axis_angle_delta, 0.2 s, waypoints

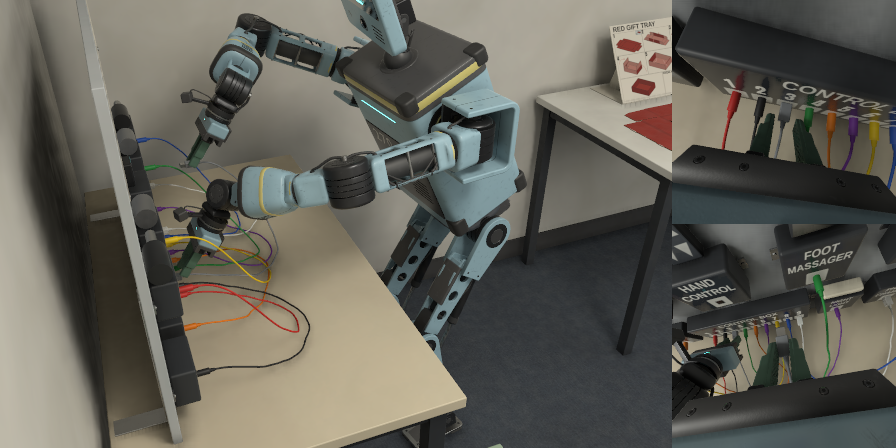R 613 -121 280, 58 -6 -81, -11 -99 -1, 16. L 712 50 97, 58 -6 -81, -11 -99 0, 27. Base. Camera 947 1359 1007, -37 -76 -53, -89 45 -3

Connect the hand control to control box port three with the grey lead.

right position: 0.0 0.1 0.1; gripper: 0.0
left position: -4.4 0.7 2.5; rotation: -0.36 0.93 0.00 0.5
base: 0.0 0.0 0.0
